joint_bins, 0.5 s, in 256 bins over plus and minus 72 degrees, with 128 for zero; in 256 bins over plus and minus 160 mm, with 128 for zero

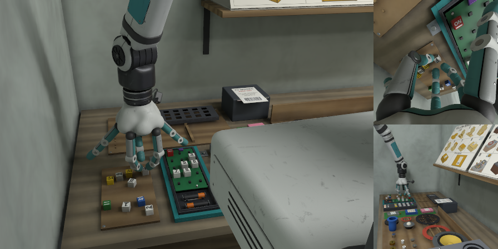R joints -29 47 103 0 30 -154, 520 252 862, 0 0 -100, -100 -4 0, 23, tips 0 -19 147, 109 -35 132, 12 16 147, -11 16 146, -111 -36 131. Torso joints 762. Base. Camera -133 320 1289, 86 -23 -46, -25 -97 0

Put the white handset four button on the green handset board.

128 132 127 128 125 129 37 128 128 128 128 128 128 128 128 128 128 128 128 128 128 128 128 128 128 128
